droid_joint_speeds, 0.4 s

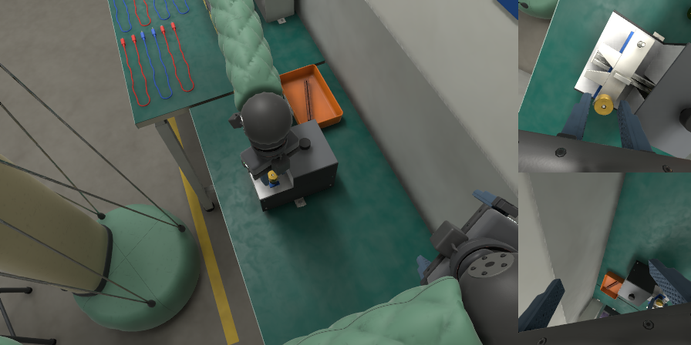R joints 38 29 -18 88 66 -91 66, 898 -269 329, 22 56 -80, -61 -56 -56, 110. L joints 61 24 -90 102 -119 84 21, 650 -48 130, 0 1 -100, 85 53 0, 35. Torso joints 916. Base. Camera 666 -416 836, -6 47 -88, 99 -6 -10

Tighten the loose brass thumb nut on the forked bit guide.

[0.00, 0.00, 0.00, 0.00, 0.00, 0.00, 0.00, 0.00, -0.28, -0.01, 0.34, 0.00, -0.19, 0.22, 1.95, 0.69, 0.000, 0.000, 0.000, 0.000]
